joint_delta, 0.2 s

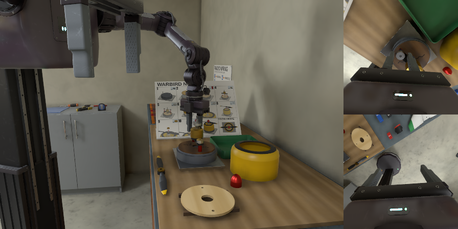R joints -22 134 26 119 -65 33 145, 420 -292 370, 0 0 -100, 0 -100 0, 110. L joints 95 63 -125 108 -60 -7 -165, 402 318 114, 0 0 -100, 89 -45 0, 36. Torso joints 901. Base. Camera 592 -578 374, -29 93 -21, 95 30 -1

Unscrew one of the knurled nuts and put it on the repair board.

L500501500501499500500474 B500500500
